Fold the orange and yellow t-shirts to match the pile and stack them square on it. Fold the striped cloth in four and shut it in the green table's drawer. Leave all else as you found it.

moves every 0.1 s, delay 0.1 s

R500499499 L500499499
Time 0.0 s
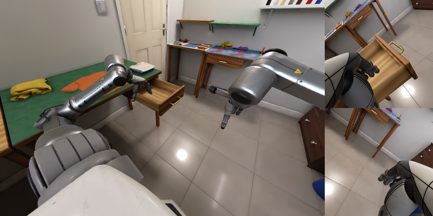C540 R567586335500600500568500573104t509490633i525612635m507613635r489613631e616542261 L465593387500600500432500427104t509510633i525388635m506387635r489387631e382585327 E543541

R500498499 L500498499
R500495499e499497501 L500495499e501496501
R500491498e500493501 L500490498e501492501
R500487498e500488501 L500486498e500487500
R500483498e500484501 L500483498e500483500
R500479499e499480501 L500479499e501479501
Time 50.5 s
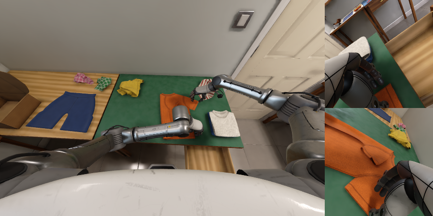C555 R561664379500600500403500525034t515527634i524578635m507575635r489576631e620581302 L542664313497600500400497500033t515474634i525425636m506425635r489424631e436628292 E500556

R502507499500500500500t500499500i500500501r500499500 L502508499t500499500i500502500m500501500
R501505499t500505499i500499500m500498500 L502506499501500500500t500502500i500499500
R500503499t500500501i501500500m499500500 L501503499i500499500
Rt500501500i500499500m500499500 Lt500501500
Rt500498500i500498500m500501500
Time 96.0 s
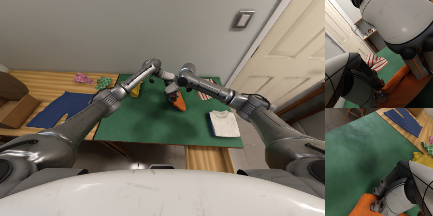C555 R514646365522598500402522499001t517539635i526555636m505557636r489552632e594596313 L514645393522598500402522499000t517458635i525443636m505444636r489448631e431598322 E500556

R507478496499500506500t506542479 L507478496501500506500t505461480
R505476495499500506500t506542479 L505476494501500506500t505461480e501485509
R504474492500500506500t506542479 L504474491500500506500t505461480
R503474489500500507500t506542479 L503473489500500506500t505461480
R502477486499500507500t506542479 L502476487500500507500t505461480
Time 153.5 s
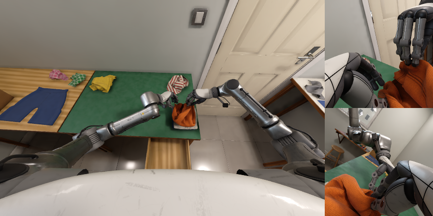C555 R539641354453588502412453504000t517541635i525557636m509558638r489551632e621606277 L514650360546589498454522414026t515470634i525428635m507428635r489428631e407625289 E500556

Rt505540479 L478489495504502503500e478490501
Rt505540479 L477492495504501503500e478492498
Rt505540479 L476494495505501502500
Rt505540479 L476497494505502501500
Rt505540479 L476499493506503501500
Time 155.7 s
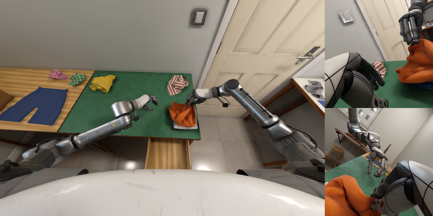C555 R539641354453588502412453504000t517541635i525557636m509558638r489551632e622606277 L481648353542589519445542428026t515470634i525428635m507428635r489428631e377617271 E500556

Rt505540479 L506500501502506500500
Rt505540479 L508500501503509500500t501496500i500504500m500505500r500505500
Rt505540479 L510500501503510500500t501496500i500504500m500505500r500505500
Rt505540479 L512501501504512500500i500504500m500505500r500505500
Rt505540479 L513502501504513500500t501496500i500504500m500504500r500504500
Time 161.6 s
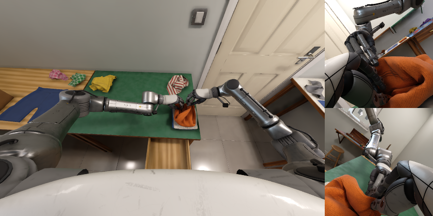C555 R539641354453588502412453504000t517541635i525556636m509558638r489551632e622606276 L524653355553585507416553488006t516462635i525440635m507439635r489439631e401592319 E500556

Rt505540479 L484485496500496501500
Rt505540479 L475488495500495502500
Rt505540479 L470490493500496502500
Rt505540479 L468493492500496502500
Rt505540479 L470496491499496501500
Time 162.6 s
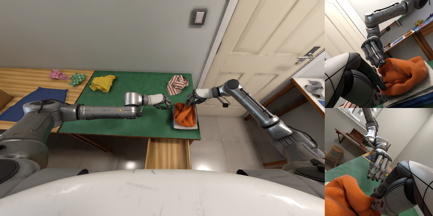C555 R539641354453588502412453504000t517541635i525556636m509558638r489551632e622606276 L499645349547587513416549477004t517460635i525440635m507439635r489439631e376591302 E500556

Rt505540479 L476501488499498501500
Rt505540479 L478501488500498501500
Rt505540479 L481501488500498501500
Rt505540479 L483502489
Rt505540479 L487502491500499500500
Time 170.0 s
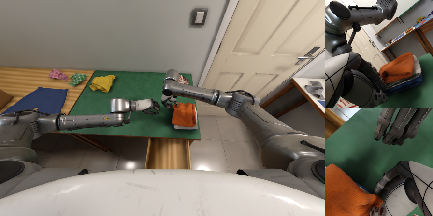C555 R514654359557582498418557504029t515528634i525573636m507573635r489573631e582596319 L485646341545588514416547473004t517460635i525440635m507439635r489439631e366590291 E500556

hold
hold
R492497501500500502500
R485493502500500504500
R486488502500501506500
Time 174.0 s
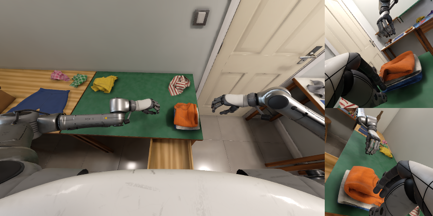C555 R573628333481598508410479538028t515529634i525573636m507573635r489573631e646578243 L484646342545588514416547473004t517460635i525440635m507439635r489439631e366590291 E500556

B515548497
B516555497
R499499499 B518560497
B520565497
B521568497
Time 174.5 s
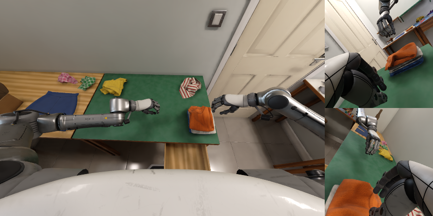C555 R573628332481598508410479538028t515529634i525573636m507573635r489573631e649578243 L484646342545588514416547473004t517460635i525440635m507439635r489439631e368590290 E500556

B521570496
B522571496
B522570496
B521568496
B519564497
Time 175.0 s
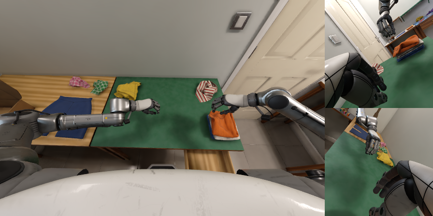C555 R574628332481598508410479538028t515529634i525573636m507573635r489573631e650578242 L485646342545588514416547473004t517460635i525440635m507439635r489439631e370590290 E500556

B518560497
R501499498500500501500 B516554497
B515547497
R501500499 B512539498
B509531499
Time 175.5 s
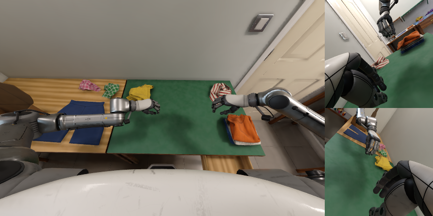C555 R574628332481598508410479538028t515529634i525573636m507573635r489573631e647578243 L485646342545588514416547473004t517460635i525440635m507439635r489439631e367590291 E500556

B506522499
B504512499
hold
hold
hold
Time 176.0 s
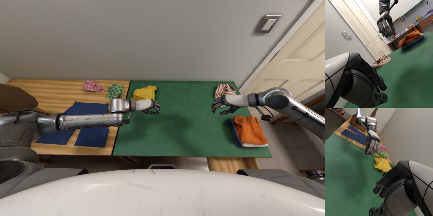C555 R574628332480598508410479538028t515529634i525573636m507573635r489573631e647578243 L485646342545588514416547473004t517460635i525440635m507439635r489439631e366590291 E500556

hold
hold
hold
hold
hold
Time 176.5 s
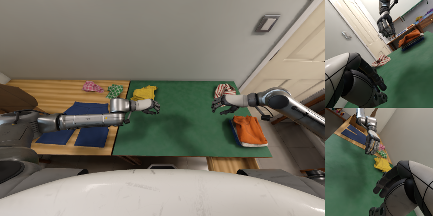C555 R574628332480598508410479538028t515529634i525573636m507573635r489573631e646578243 L485646342545588514416547473004t517460635i525440635m507439635r489439631e366590291 E500556

R494499505t500498500i500502500m500501500r500502500 L497499500500499501500t500501500i500498500m500499500r500498500
R487500511501500501500t499497500i500503500m500503500r500503500 L494499502499497502500t499505500i500495500m500495500r500495500
R481500516 L491499504499496502500t499508500i500491500m500492500r500492500
R479500517501501502500 L490500504499495503500t498510499i500490500m500490500r500490500
R477500519501501502500 L489499504499495503500t499508499i500491500m500492500r500492500
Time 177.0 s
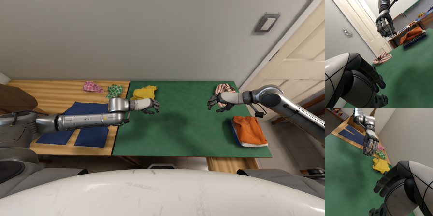C555 R568628337479597509410477537034t514526634i525576636m507576635r489576631e644582248 L482646343542590514416544469017t516466635i525433635m507433635r489432631e365590290 E500556

R476502520501501502500 L489499504498495503500t499505500i500495500
R474502521501501502500 L489500505498494503500
R472503523502501502500 L490500506498494504500
R471503524502501502500 L489500507498493504500
R470504525502501502500 L489499508498493504500
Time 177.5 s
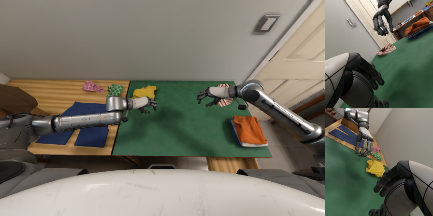C555 R554630350475596510412473539034t514526634i525576636m507576635r489576631e636594264 L476646347534593515417537458030t515472634i525426635m507426635r489426631e363590287 E500556

R469505525502501503500 L489500507498493505500
R468505526502501503500 L490500507498493505500
R467505526502502503500 L490501508498493505500
R467506526502502502500 L491501509498493505500
R467507526502501502500 L492501509498492505500
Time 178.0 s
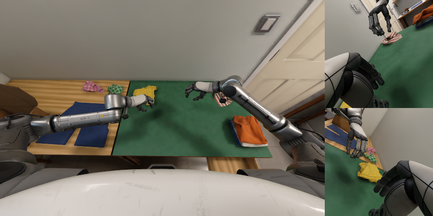C555 R539633363472595512414469540034t514526634i525576636m507576635r489576631e626602275 L471647351525596515420529447030t515472634i525426635m507426635r489426631e363591287 E500556

R467507526502501503500 L492500509498492505500
R467507526503502503500 L492501510498492505500
R467509525503502503500 L493502510497493504500
R467510525503502503500 L494504510496493504500
R468511524502502503500 L495504510496493504500
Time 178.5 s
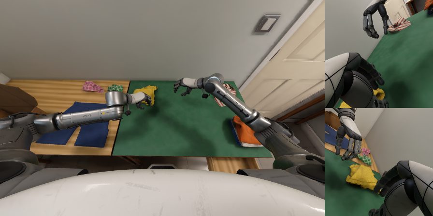C555 R522637376467593515416464540034t514526634i525576636m507576635r489576631e611609288 L467648356516598513426520436030t515472634i525426635m507426635r489426631e365592288 E500556

R469511523502502503500 L496504511496493505500
R470511522503501503500 L496505510496493505500
R471512521503501503500 L496506510496493504500
R473513520502502503500 L497506510497494503500
R474512518502502503500 L497506510497494504500
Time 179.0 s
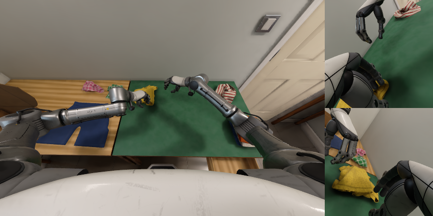C555 R506643388463591518419459541034t514526634i525576636m507576635r489576631e596613297 L464652361508599507433510426030t515472634i525426635m507426635r489426631e369592293 E500556

R476512517502502503500 L497506509497494504500
R478512515502501502500 L498506508497495503500
R480511514502501502500 L499505507497496503500
R482509512502501502500 L499505507498496503500
R485507511 L500504506498496502500
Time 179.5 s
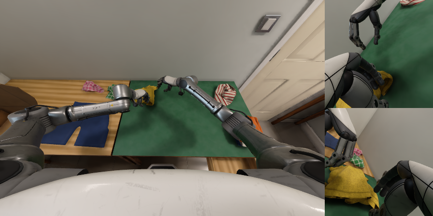C555 R493650398459589521421454541034t514526634i525576636m507576635r489576631e581615304 L463656366501600501441501420030t515472634i525426635m507426635r489426631e374593297 E500556

R491504506501501501500
hold
hold
hold
hold
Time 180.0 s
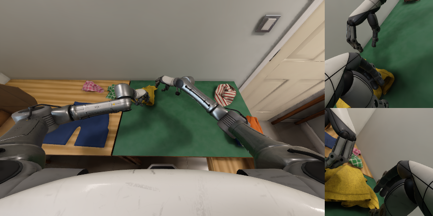C555 R490651399459588522422453541034t514526634i525576636m507576635r489576631e578615305 L463656367501600500442500418030t515472634i525426635m507426635r489426631e374593298 E500556

hold
hold
L501499500
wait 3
L500503499
L499507499
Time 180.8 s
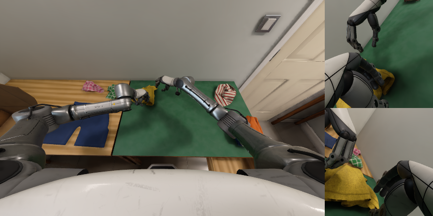C555 R491651400459588522422453541034t514526634i525576636m507576635r489576631e578615305 L463657367500600500442500418030t515472634i525426635m507426635r489426631e375593298 E500556

L499510500
L500511501
L500511503500500501500
L500510504
L501508505
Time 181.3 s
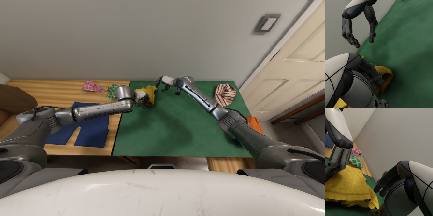C555 R491651400459588522422453541034t514526634i525576636m507576635r489576631e578615305 L462662369500600500442500418030t515472634i525426635m507426635r489426631e376596298 E500556

L502507505
L505505508
L507504510
L507504509
L505504506
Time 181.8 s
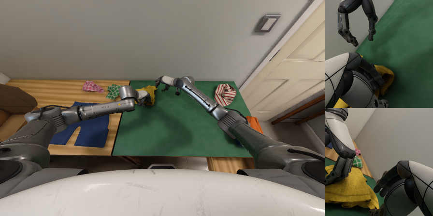C555 R491651400459588522422453541034t514526634i525576636m507576635r489576631e578615305 L464666373500600499442499418030t515472634i525426635m507426635r489426631e380597300 E500556

L504505503
L502506501
hold
hold
hold
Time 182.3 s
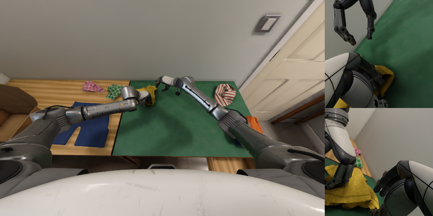C555 R491651399459588522422453541034t514526634i525576636m507576635r489576631e578615305 L465668374500600500442500418030t515472634i525426635m507427635r489426631e382599301 E500556

Lr500499500
L501500499
L501502499
L500503499
L500503499
L500502499
L500502498m500499501
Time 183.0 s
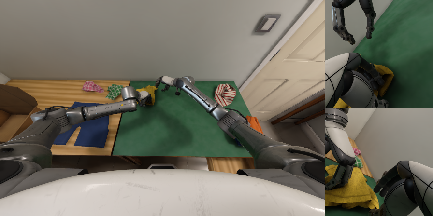C555 R491651400459588522422453541034t514526634i525576636m507576635r489576631e578615305 L465669375500600500442500418030t515472634i525426635m507427635r489426631e382600300 E500556

L500503498
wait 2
Lr499500501
Lm500498501
Li501500500
hold
L500502499t501496500i500503500m500503500r501505500
L501502500t501494500i500504500m500504500r501506499
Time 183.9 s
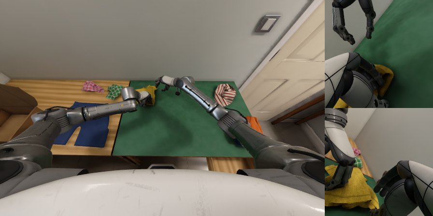C555 R490651400459588522422453541034t514526634i525576636m507576635r489576631e578615305 L465669375500600501442500418029t515472634i525427635m506427635r488426632e382600300 E500556

L502502501i500504500m500504500r500507499
L502502501t501495500i500504500m500504500r500506500
L502502501t501496500i500504500m500504501r500505500
L502502501t501496500i500504500m500504501r500505500
L502502501t501496500i500504500m500504500r500505500
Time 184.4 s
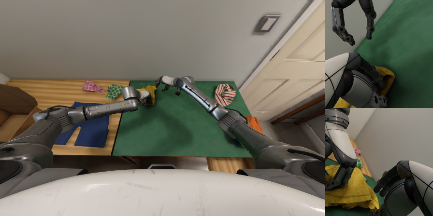C555 R490651400459588522422453541034t514526634i525576636m507576635r489576631e578615305 L466669376500600500442500418013t516463634i525434635m506435635r489437631e384600302 E500556

L502502501t501496500i500504500m500504500r500505500
L501502501t501496500i500504500m500504500r500505500
Lt501496500i500503501m500504501r500505500
Lt501496500i500504501m500503501r500505500
Lt501495500i500505500m500504500r500506500
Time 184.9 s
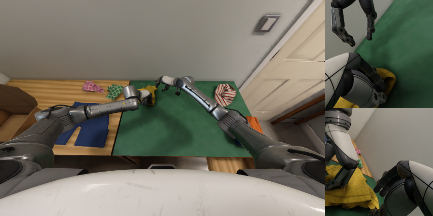C555 R490651400459588522422453541034t514526634i525576636m507576635r489576631e578615305 L467669377500600500442500419002t517458634i525440636m506441635r489444632e385600302 E500556

Lt501495500i500506499m500505500
Lt501495500i500506499m500505500
L500503498t501495500i500505499m500504500
Lt501491497i499504498m500501499
Lt503476490i496513495m500506497
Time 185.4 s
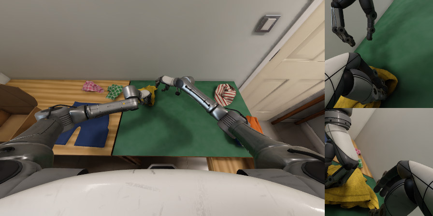C555 R490651400459588522422453541034t514526634i525576636m507576635r489576631e578615305 L467669377500600500442500419000t518455636i526445636m506447635r489449632e385600302 E500556

L499503498500499500500t505463481i494520491m499509495
Lt505462479i494522489m499510495
Lt505463480
Lt504465480
Lt504465480i493523489
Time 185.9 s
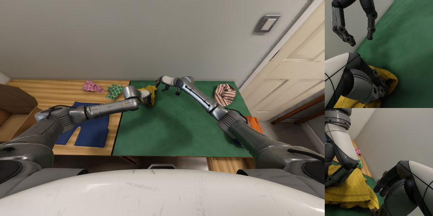C555 R491651400459588522422453541034t514526634i525576636m507576635r489576631e578615305 L467669377500600500443500418000t519449634i526444636m507452633r489449632e385600302 E500556

L500498499t504465481
L499495498t504465481
L498490497t504465481
L496484496t504466480
L495480497500501500500t504466480i492525488
L495478499t504466480
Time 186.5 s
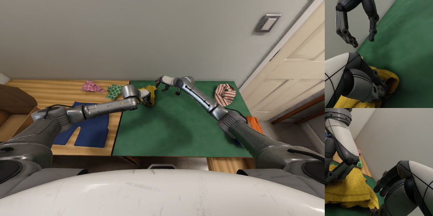C555 R490651399459588522422453541034t514526634i525576636m507576635r489576631e578615305 L465665376500600500443500418000t519448634i527443637m507452633r489449632e381597302 E500556

L494478501t504466481
L495478503t504466481
L494478504t504466481
L494479505t499506501i497502499m499494502r500496500
L494482505
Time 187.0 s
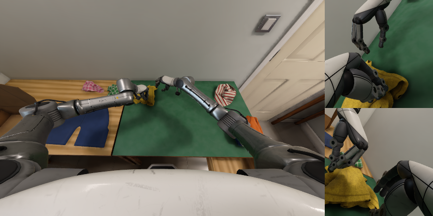C555 R491651399459588522422453541034t514526634i525576636m507576635r489576631e578615305 L463655377500600500442500419000t519448634i527444636m507452633r489449632e378591303 E500556

L496484505
L497488504t500498499i499505498m500496502
Lt501496498i499506498
L500497500t500500499i499504498m500495502
Lt500502500i499503499m500495503
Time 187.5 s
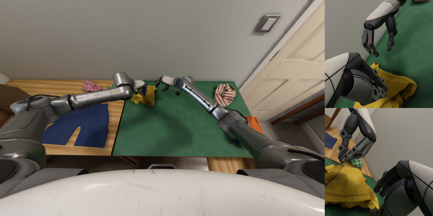C555 R491651399459588522422453541034t514526634i525576636m507576635r489576631e578615305 L460648380500600500442500419000t518451634i526442636m506450633r489445632e376587305 E500556

Lt500500499i499504499
L500499499500501500500t500501500i499503499m500494503r500499500
L500500498500504500500t499509501i500495500m500489503r500492500
L500501496500508500500t497519501i502483502m500479504r500483501
L500502495500511500500t497521500i501483500m500480501r500486500
L501502495500513500500i499486499m500486499r500491499
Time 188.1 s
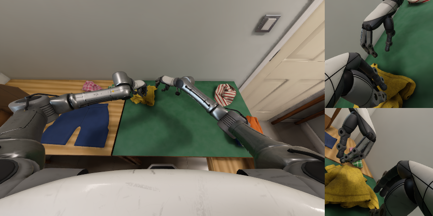C555 R491651399459588522422453541034t514526634i525576636m507576635r489576631e578615305 L460649379500600500438500422008t517461634i526436637m506437636r489436632e376585305 E500556

L501503495500514500500t499507500i498494499r500493499
L501504495500515500500i499498499e500483509
L501506494500516500500
L502506495500517500500t500499501m501500500
L503507495499518500500t500499500
